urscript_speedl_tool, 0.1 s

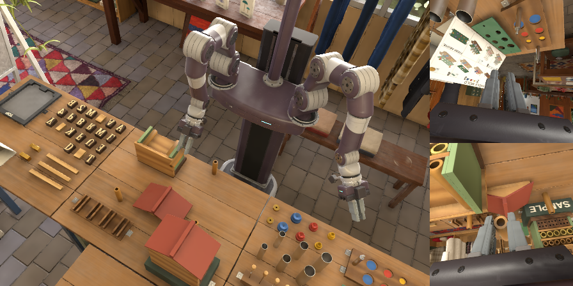R -62 1155 833, -28 79 -55, 89 0 -45, 23. L 576 1071 508, 26 65 -72, 94 -1 34, 14. Base. Camera 1352, 5 80 60, 100 -6 0

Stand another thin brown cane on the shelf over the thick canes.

speedl(in_tool([-0.012, 0.016, 0.013, 0.00, 0.00, 0.00]), a=5) # right
rq_move(216) # right
speedl(in_tool([-0.005, -0.002, 0.025, 0.00, 0.03, 0.00]), a=5) # left
rq_move(218) # left
set_base([-0.063, -0.063, 0.00])
